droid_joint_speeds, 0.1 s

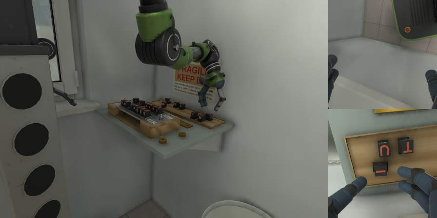R joints 9 10 85 -37 -104 -80, 497 -347 76, 2 4 -100, 43 90 4, 46, tips 0 -32 146, 12 31 147, -12 31 146. L joints -22 -49 126 0 -97 2, 154 193 52, 32 -11 -94, -88 32 -34, 126, tips 0 75 145, 12 -74 147, -12 -74 147. Torso joints 791. Base. Camera -312 -472 309, 87 37 -31, 41 -91 4

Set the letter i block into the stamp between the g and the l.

[0.00, 0.00, -0.14, 0.02, 0.11, 0.09, 0.65, 0.000, 0.025, 0.000, 0.000, -0.032, 0.001, 0.000, -0.027, 0.001, 0.00, 0.00, 0.00, 0.00, 0.00, 0.00, 0.00, 0.000, 0.000, 0.000, 0.000, 0.000, 0.000, 0.000, 0.000, 0.000, 0.000, 0.000, 0.000, 0.00]
